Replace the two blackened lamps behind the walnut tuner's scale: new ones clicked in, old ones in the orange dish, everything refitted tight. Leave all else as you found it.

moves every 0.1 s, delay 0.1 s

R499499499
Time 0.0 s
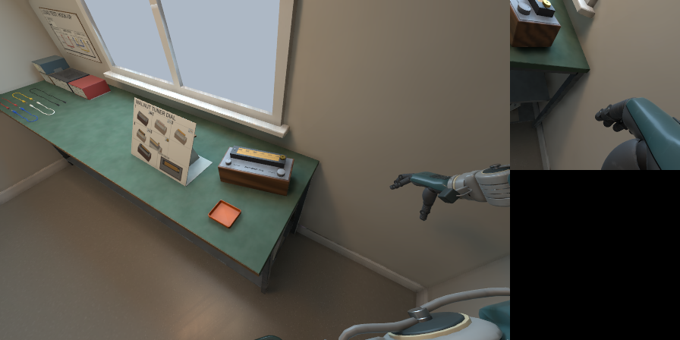C547 R617629340500600499474501596096t515488623i521606624m504606625r487607622l472604602e614522261

B502502498
B508507494
B518514487
B527522480
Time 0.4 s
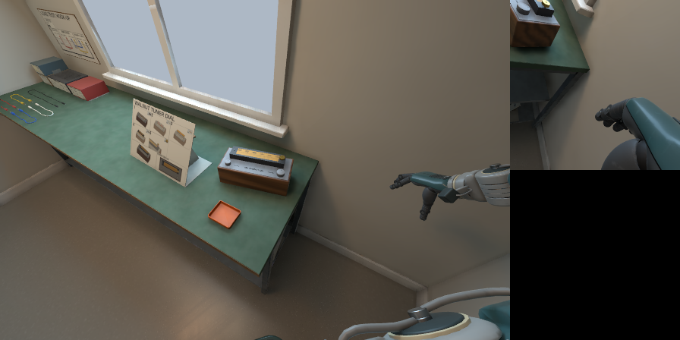C547 R616629340500600499474501596096t515488623i521606624m504606625r487607622l472604602e613522261

B536528473
B543534468
B549538464
B553541461
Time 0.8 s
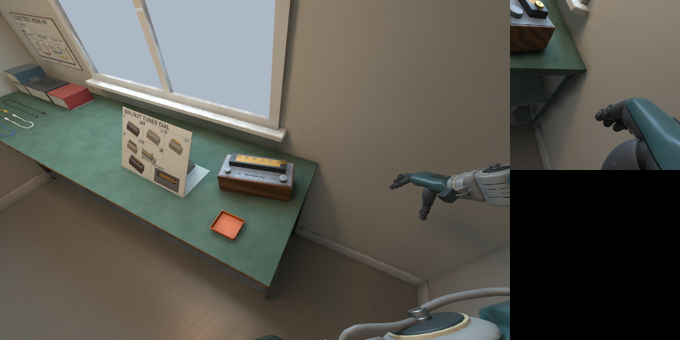C547 R616629340500600499474501596096t515488623i521606624m504606625r487607622l472604602e615522261

B556543459
B558544457
B557544457
B556542458
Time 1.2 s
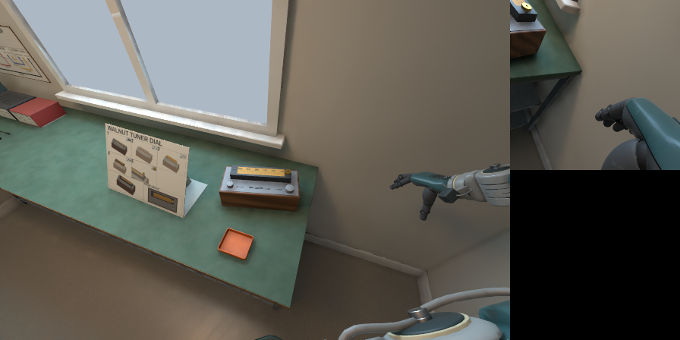C547 R617629340500600499474501596096t515488623i521606624m504606625r487607622l472604602e616522261

B552540461
B548537465
B541532469
B534526474
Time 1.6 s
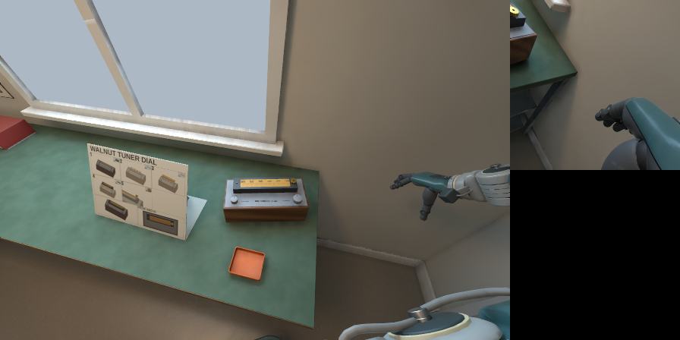C547 R617629340500600499474501596096t515488623i521606624m504606625r487607622l472604602e616523260

B525520480
B516514488
B507506495
hold
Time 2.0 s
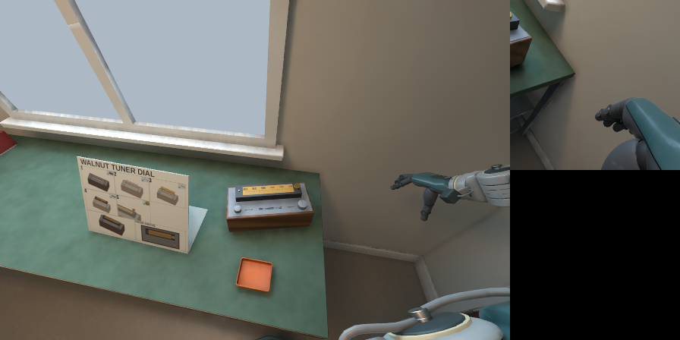C547 R618629339500600499474501596096t515488623i521606624m504606625r487607622l472604602e615523260

hold
hold
hold
hold
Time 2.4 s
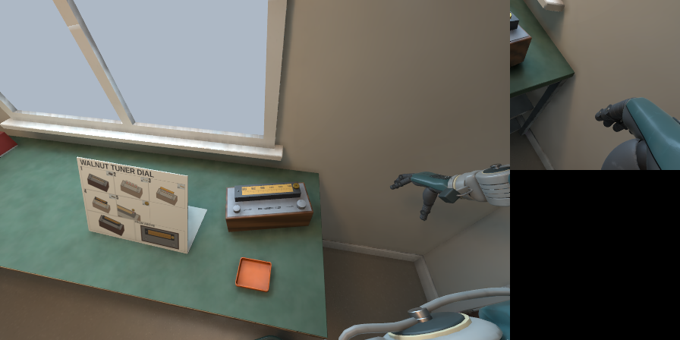C547 R617629340500600499474501596096t515488623i521606624m504606625r487607622l472604602e613523261

hold
hold
hold
R499501499
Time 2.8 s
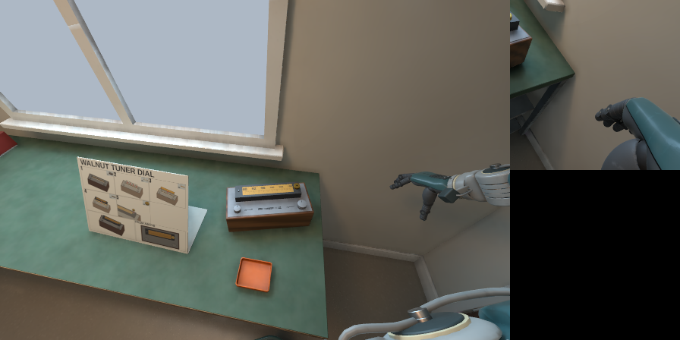C547 R617629340500600499474501596096t515488623i521606624m504606625r487607622l472604602e614522261

R499505499e501509501
R499513499e501517500
R499521499e501524500
R499527499e502529501
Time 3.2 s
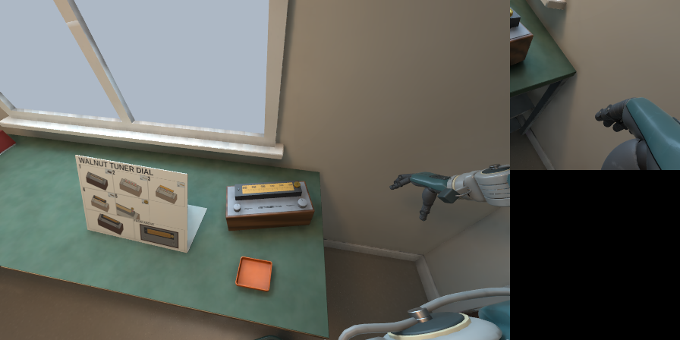C547 R617630340500600499474501596096t515488623i521606624m504606625r487607622l472604602e614521261

R499526499e502529501
R499525499e502527501
R499520499e501523501
R499519498e501523501
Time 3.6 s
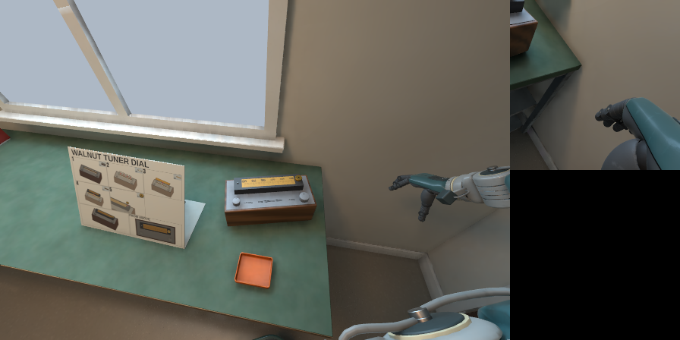C547 R617631340500600499474501596096t515488623i521606624m504606625r487607622l472604602e614523261

R499518499e500523500
R499521499e501525500
R499521499e501524501
R499520499e501523501
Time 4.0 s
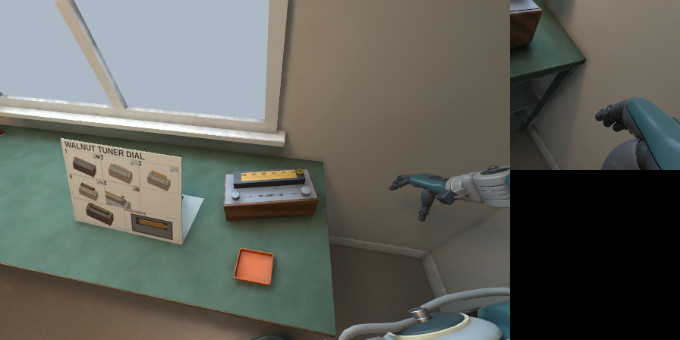C547 R617631340500600499474501596096t515488623i521606624m504606625r487607622l472604602e614523261

R499515499e500520500
R499508499e499514499
hold
hold
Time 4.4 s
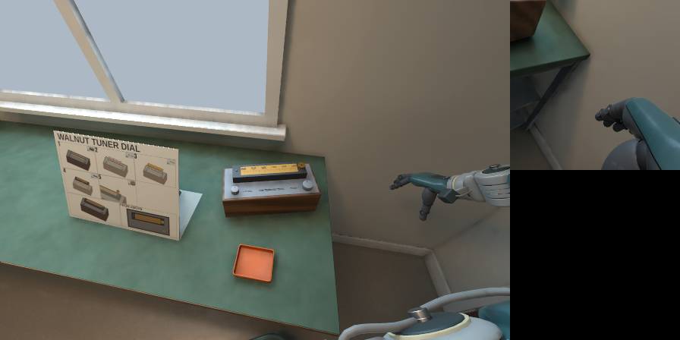C547 R617629340500600499474501596096t515488623i521606624m504606625r487607622l472604602e614522261

hold
hold
hold
hold
Rr500497501
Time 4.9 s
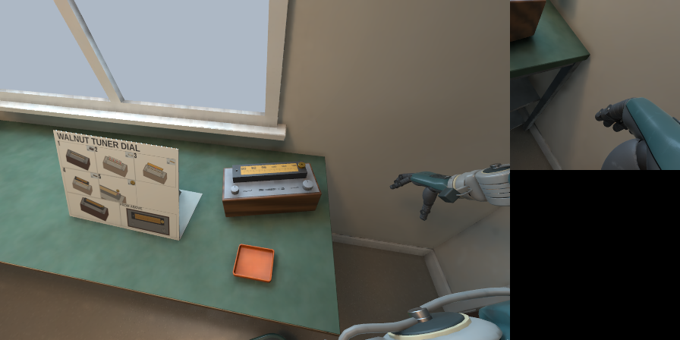C547 R617629340500600499474501596096t515488623i521606624m504606625r487607622l472604602e614522261

Ri501500500m501500500r500476499l501488505
Ri502500500m502500500r501442481l505457504
Ri502500500r502441455l507438480
Rr503463450l505451456
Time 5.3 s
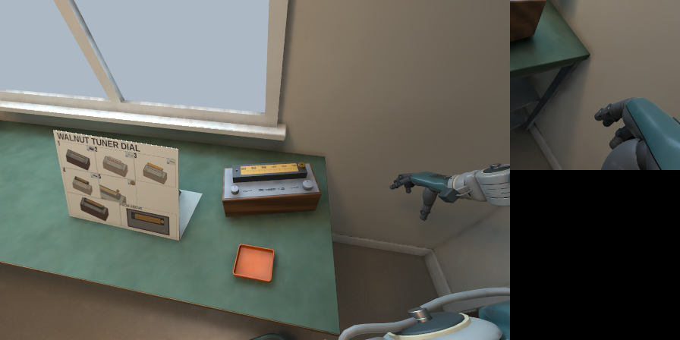C547 R617629340500600499474501596096t515488623i523605624m505606625r488561613l475574609e614522261

Rl503479459
Rr501499489l501498478
Rl500501492
Rt500503501i500493501m500496500r500501496l500501495
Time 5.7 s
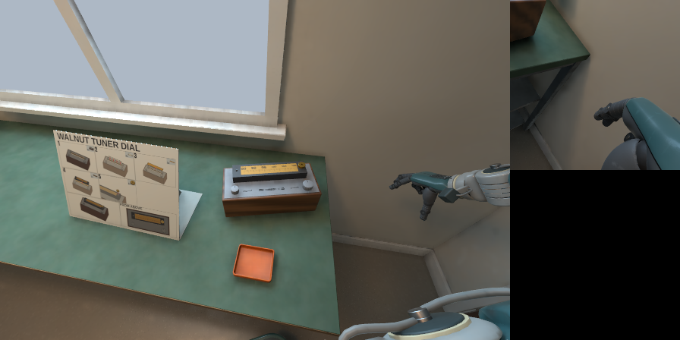C547 R617629340500600499474501596096t515488623i523606624m506606625r490540570l479538563e614522261

R498499499t500509501i500488501m500491500
Rt500511501i501486501m500488500
Rt500511500i501488500m500488500
Rt500511500i500489500m500488500
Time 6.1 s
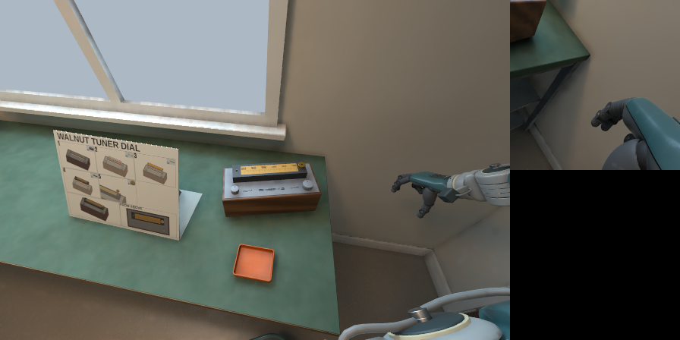C547 R617629340500600499474501596081t515498624i524592626m506596625r490540566l479539559e614522261

Rt500513500i500489500m500488500
Rt500514500i500489500m501488500
Rt500512500i500488500m501488500
Rt500510500i500495500m500489500
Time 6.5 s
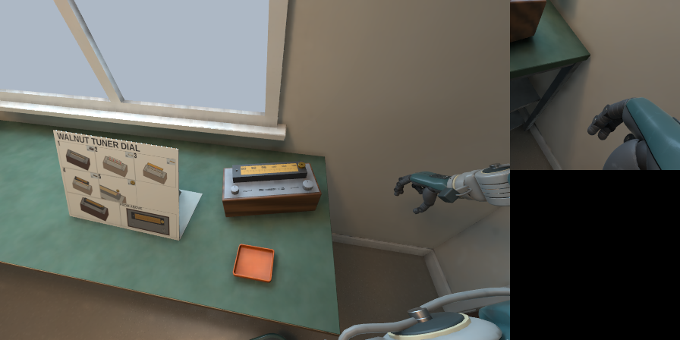C547 R617629340500600499474501596051t515513624i524577626m506581625r490540566l479539559e614522261

Rt500503500i500496500m500495500
R498499499t500502500m500496500
Rt500503500
Rt500505499i500496499m500497499r500500499
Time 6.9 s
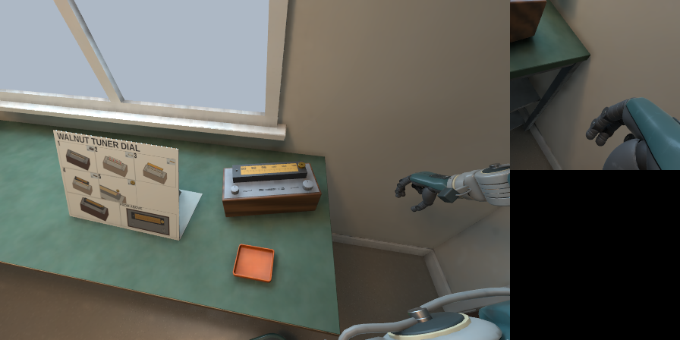C547 R616629340500600499474501596038t515519624i524572626m507572625r490540566l479539559e614522261

Rt500501500i500499500m499500500r500499500
Rt500501500m500501500
Ri500502500
R499499500501500500500
R496499504503501500500r500501500
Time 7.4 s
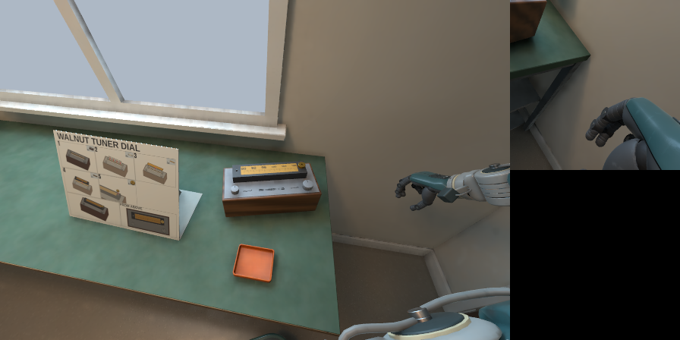C547 R616629340500600499474501596034t515522624i524571625m506572625r490540566l479539559e614522261

R492500512506503501500
R488500521509505502500
R484499530512507502500
R478498536514510502500
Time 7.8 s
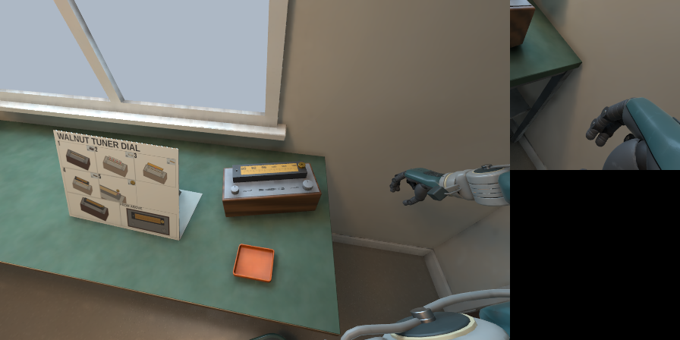C547 R613629346499600508478491597034t515522624i524572625m506572625r490540566l479539559e615526260

R473496539514512503500
R468494541513513503500e508540505
R463492541510514504500e506544509
R455490538506513504500e503545514
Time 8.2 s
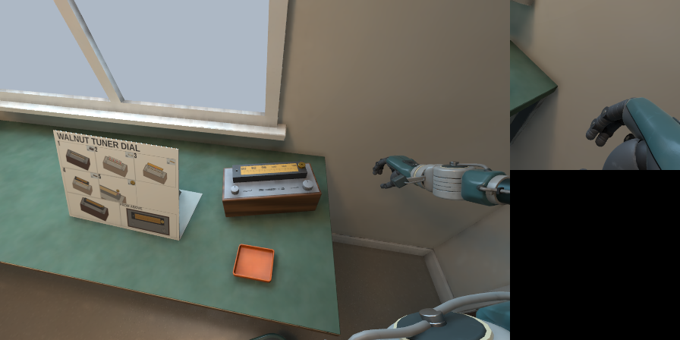C547 R602628363498596527495473596034t515522624i524572625m506572625r490540566l479539559e619538261

R449487533502512504500e498541520
R442485527499509503500e494538526
R436483519495505503500e491534530
R433479511491501502500e487528533
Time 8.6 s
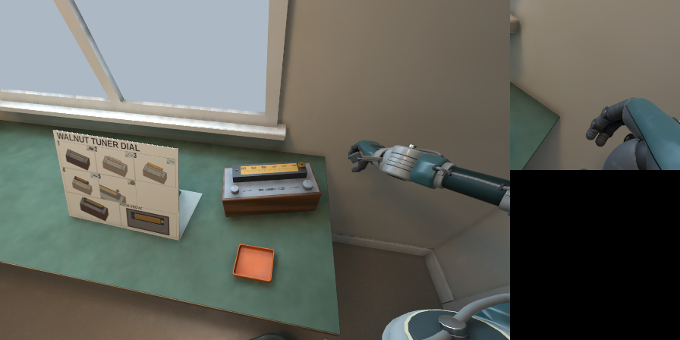C547 R582623376497596528511472595034t515522624i524572625m506572625r490540566l479539559e618554268

R432476503489497501500e484520535
R434474496488494499500e483514534
R440473490489492498500e482509532
R447474486490490497500e483506528
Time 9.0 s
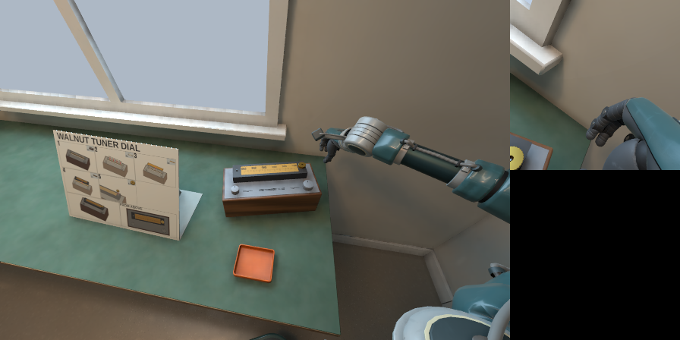C547 R555613376495599513507487599034t515522624i524572625m506572625r490540566l479539559e612564281

R457476484491490496500e485501524
R467480485493491496500e488498519
R477484488495493497500
R486490492497496499500
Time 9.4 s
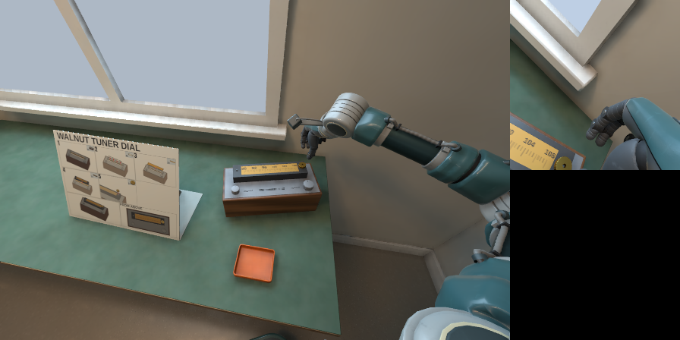C547 R539604371499600502494498600034t515522624i524572625m506572625r490540566l479539559e606564291

hold
hold
hold
R500509499t500502500m500499500
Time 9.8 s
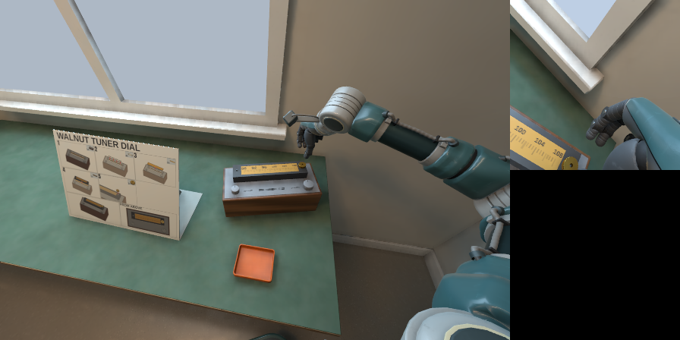C547 R537603369500600500492500600034t515522624i524572625m506572625r490540566l479539559e605564293

R501519498500500499500t500507499i500497500m500497499r500500498l500500499
R502528498t500502500i500499500m500499500r500500499l501500500
R502529498t500498500r499500500l500500501
R502526498r500500501
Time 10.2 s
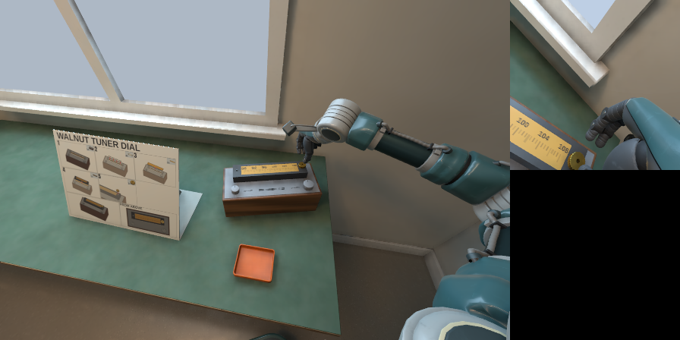C547 R538611369500600500491500600029t515526624i524570625m506570625r490540565l479539559e605565293

R501520498
R500514499
R499510499
R499505499
